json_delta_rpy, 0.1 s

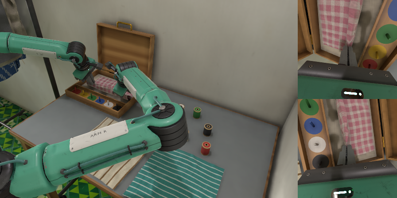R 662 -267 50, 40 35 -85, 92 -18 36, 2. L 697 -85 49, 36 1 -93, -92 18 -36, 2. Base. Camera -108 -674 676, 75 27 -61, 34 -94 0

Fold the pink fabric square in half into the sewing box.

{"right": {"position": {"x": -3.0, "y": 0.5, "z": -3.1}, "rotation": {"roll": 0.4, "pitch": 1.0, "yaw": 0.0}, "grip": 0.03}, "left": {"position": {"x": -3.0, "y": 0.5, "z": -2.9}, "rotation": {"roll": 0.1, "pitch": 0.9, "yaw": 0.0}}}
